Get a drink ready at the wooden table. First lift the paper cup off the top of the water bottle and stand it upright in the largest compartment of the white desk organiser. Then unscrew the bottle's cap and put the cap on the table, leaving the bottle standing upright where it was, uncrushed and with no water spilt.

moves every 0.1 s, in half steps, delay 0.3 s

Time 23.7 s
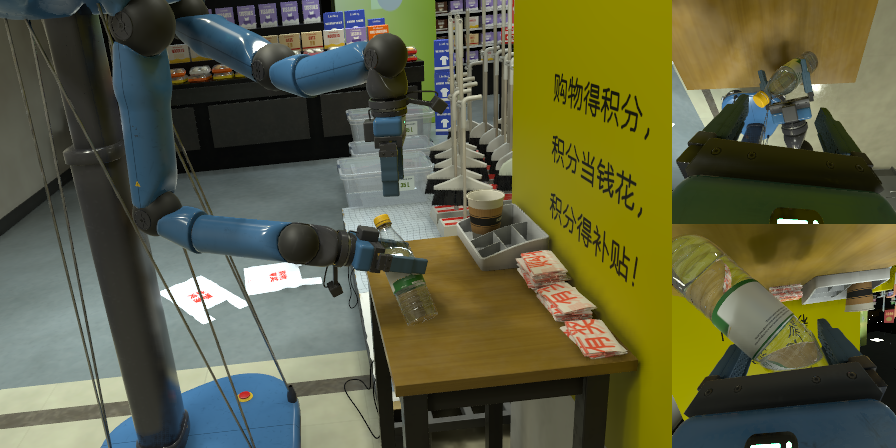C521 R527626524592530523475504597089e401598543 L519589522501600500483500401094e465536581

hold
L500500500501500501500
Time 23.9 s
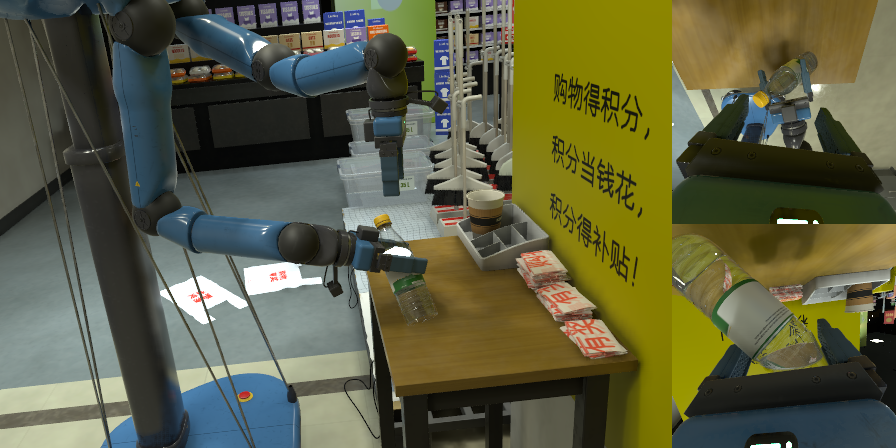C521 R527626524592530523475504597089e401598543 L519589522501600500483500401094e465536581

hold
hold
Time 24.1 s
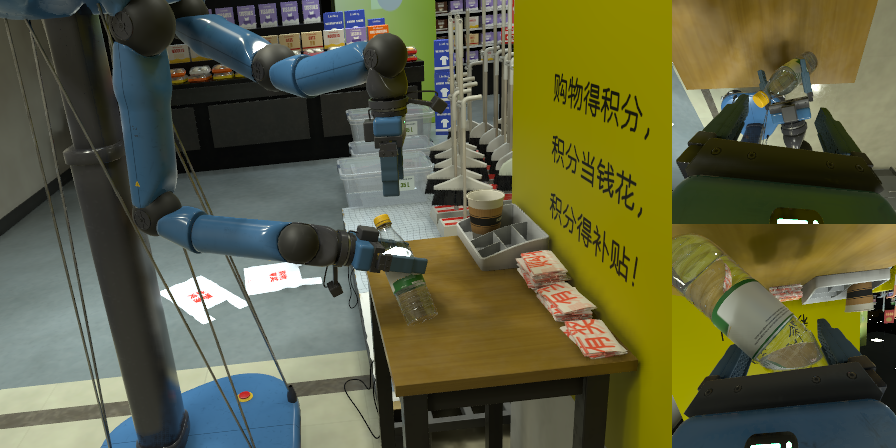C521 R527626524592530523475504597089e401598543 L519589522501600500484500401094e465537581

R500510500 L501500501
R503508494
